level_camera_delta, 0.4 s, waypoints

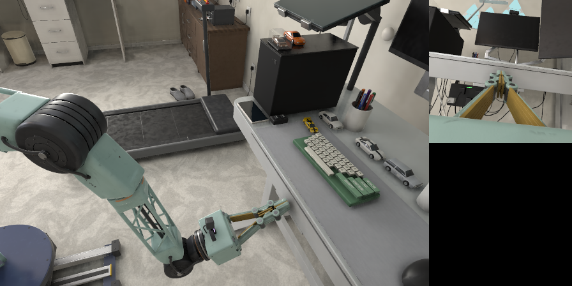R 206 617 454, 89 -38 26, 28 0 -96, 0. Base. Camera 1421, 1 64 77, 100 -2 0

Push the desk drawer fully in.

R503499501500500500500
